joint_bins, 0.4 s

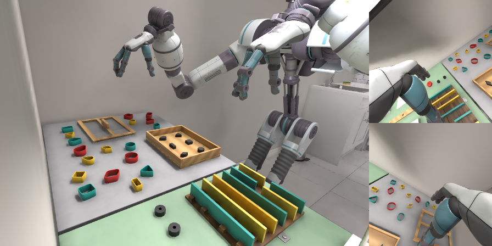R joints 66 28 -17 112 31 -109 26, 740 -233 309, 0 0 -100, 100 0 0, 119, tips 21 -14 152, 30 130 154, 6 130 155. L joints 69 61 -30 132 58 -98 50, 597 279 333, 0 0 -100, -100 0 0, 119, tips 22 14 152, 30 -130 154, 6 -130 154. Torso joints 495. Base. Camera 1044 614 416, -52 -78 -34, -84 53 7

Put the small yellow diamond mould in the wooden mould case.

127 129 129 129 129 128 128 255 128 128 128 128 128 128 128 128 128 129 127 127 129 128 126 129 255 128 128 128 128 128 128 128 128 128 128 183 177 143
